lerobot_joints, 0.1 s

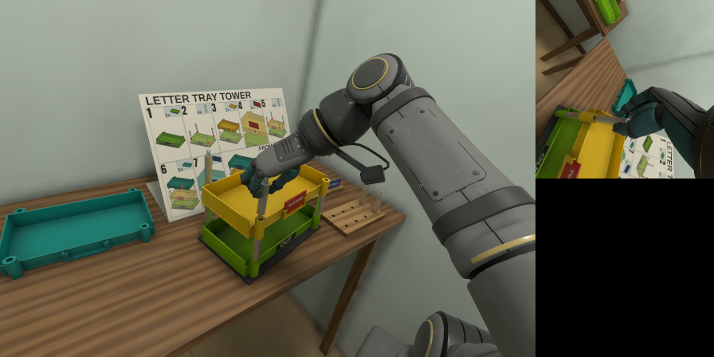R joints 76 -47 40 108 67 87 -100, 393 70 212, 37 -27 -89, 50 86 -5, 9, tips 12 30 105, 18 52 105, 3 50 103. Torso joints 326. Camera 172 360 450, 52 -68 -51, -75 -66 12
{"j1.pos": 75.6, "j2.pos": -47.0, "j3.pos": 40.4, "j4.pos": 108.3, "j5.pos": 66.5, "j6.pos": 86.5, "j7.pos": -99.6, "grip.pos": 11, "thumb_x.pos": 12.3, "thumb_y.pos": 29.8, "thumb_z.pos": 105.1, "index_x.pos": 18.0, "index_y.pos": 51.7, "index_z.pos": 104.6, "middle_x.pos": 3.2, "middle_y.pos": 50.3, "middle_z.pos": 103.4, "t1.pos": 326.3}

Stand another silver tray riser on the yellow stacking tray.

{"j1.pos": 75.1, "j2.pos": -47.4, "j3.pos": 40.5, "j4.pos": 109.7, "j5.pos": 66.7, "j6.pos": 85.8, "j7.pos": -100.2, "grip.pos": 0, "thumb_x.pos": 12.1, "thumb_y.pos": 37.3, "thumb_z.pos": 102.6, "index_x.pos": 18.2, "index_y.pos": 49.8, "index_z.pos": 103.9, "middle_x.pos": 3.7, "middle_y.pos": 46.5, "middle_z.pos": 101.5, "t1.pos": 326.3}
